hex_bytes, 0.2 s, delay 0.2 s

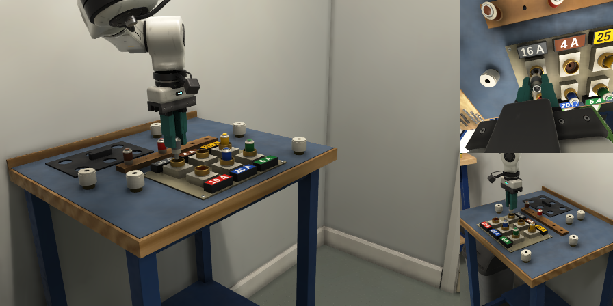R -130 291 947, 1 100 0, 69 -1 73, 20. Base. Camera 373, -1 32 95, 100 3 0

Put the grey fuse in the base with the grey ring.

8047FA879800800800D9B800800800
